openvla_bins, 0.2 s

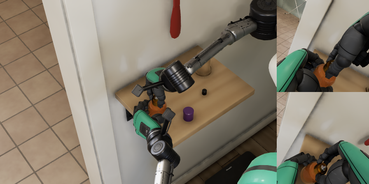R 51 19 1325, 3 64 77, -37 -71 60, 21, tips 12 24 124, 24 59 126, 5 61 125, -10 42 56, -22 42 51. L 54 45 1358, 40 -37 84, 91 30 -30, 44, tips 15 -13 124, 21 -71 125, 4 -73 126, -12 -73 121, -27 -85 109. Camera 1083, -6 -67 -74

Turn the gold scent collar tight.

128 128 128 128 127 127 17 127 122 131 129 131 130 128 131 129 128 128 128 128 128 128 128 128 128 128 128 128 78 128 128 128 128 128 128 128 128 128 128 128 128 128 128 128
